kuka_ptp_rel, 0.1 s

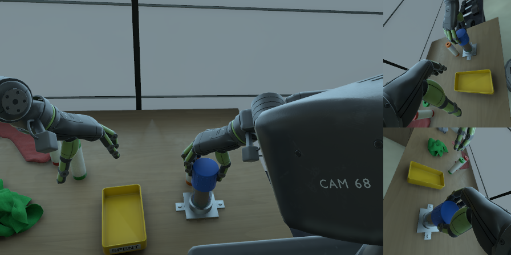R joints 105 26 -107 108 -92 40 -161, 430 41 134, 0 0 -100, 40 92 0, 52, tips 15 15 124, 22 81 125, 4 83 125, -12 75 122, -28 77 109. L joints 87 81 -72 115 109 -69 -22, 403 294 206, 0 0 -100, -57 82 0, 96, tips 15 12 123, 21 -106 124, 4 -106 125, -13 -107 122, -28 -104 102. Torso joints 371. Base. Camera -54 179 671, 77 -15 -63, -13 -99 8

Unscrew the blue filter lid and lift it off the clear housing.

R: PTP_REL {A1 -0.28, A2 -0.05, A3 -0.22, A4 0.07, A5 -0.53, A6 -0.25, A7 0.30}
R: GRIP(37.2)
R: SET_thumb({thumb_x -0.8, thumb_y -19.2, thumb_z 10.3})
R: SET_index({index_x 0.5, index_y 11.2, index_z 2.6})
R: SET_middle({middle_x 0.1, middle_y 7.3, middle_z 2.3})
R: SET_ring({ring_x -0.5, ring_y 2.5, ring_z 0.5})
